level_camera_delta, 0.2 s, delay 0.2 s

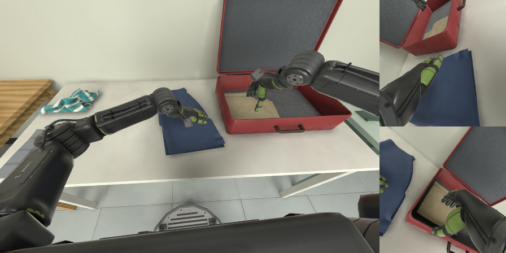R 263 372 429, -1 100 0, -5 0 100, 73, tips 15 3 125, 21 91 125, 4 90 125, -13 91 122, -28 93 108. L -4 485 369, -6 100 -5, -77 -8 -64, 29, tips 56 -104 74, 27 -143 97, 4 -153 102, -18 -145 98, -40 -123 86. Base. Head -6 52. Camera 573, 0 79 62, 100 0 0

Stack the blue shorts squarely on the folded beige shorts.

R500500500500500500501t500500500i500500500m500501500r500500500l500500500 L467495533502468498501i500500500m500500500r500500500l500500500 E501500
